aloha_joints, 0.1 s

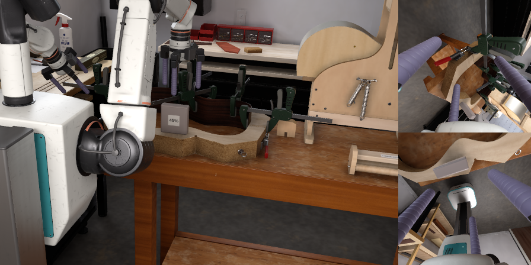R joints 159 -3 0 88 27 -84 -6, 617 -218 258, 0 0 -100, 51 -86 0, 116. L joints 146 26 19 94 -25 -26 104, 768 218 176, 57 -26 -78, 79 -9 61, 116. Torso joints 718. Camera -821 -591 712, 90 19 -38, 22 -97 4
[2.546, 0.454, 0.329, 1.648, -0.433, -0.462, 1.809, 1.00, 2.778, -0.044, 0.007, 1.538, 0.467, -1.465, -0.110, 1.00, 0.718]

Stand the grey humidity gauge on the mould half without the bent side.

done
